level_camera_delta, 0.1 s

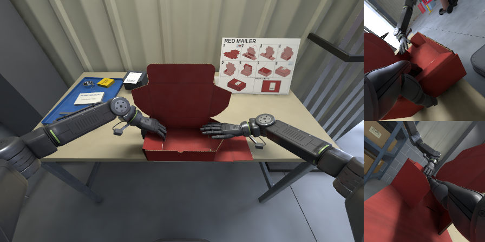R 151 544 384, -49 87 -1, -87 -48 14, 24, tips 42 89 62, 22 120 82, 3 129 85, -15 121 82, -34 105 69. L -120 521 381, 5 100 1, -100 5 1, 61, tips 14 -5 105, 18 -82 104, 3 -76 105, -11 -81 102, -23 -79 90. Base. Head 0 47. Camera 1337, 0 73 68, 100 0 0

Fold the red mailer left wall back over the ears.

R498503500498500501501t501499500i501500499m500500500r501500501l501497503 L492507500498500493485t500498500i500511501m500503500r501503501l500503501 B500500500 E499500
